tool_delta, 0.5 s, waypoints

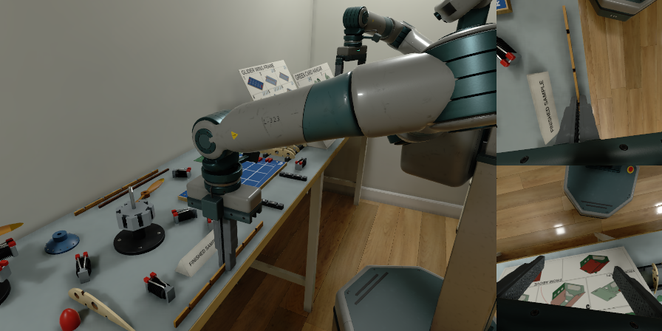R 378 245 1238, 0 100 0, -75 0 -66, 128. L -50 420 496, 0 100 0, 88 0 -48, 3. Base. Camera 433, -1 40 92, 100 2 0

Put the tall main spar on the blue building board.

R500500500500500500500 L501499469499500499497 B500499500
